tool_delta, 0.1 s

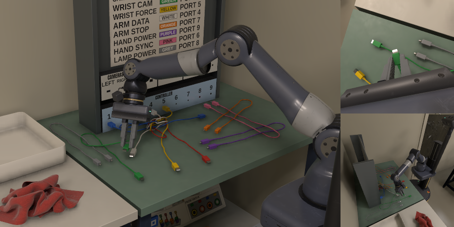R -113 724 1403, -11 90 -43, -97 0 26, 16. Base. Camera 795, 1 40 91, 100 -2 0

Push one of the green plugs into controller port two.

R475506482486500528484 B500500500
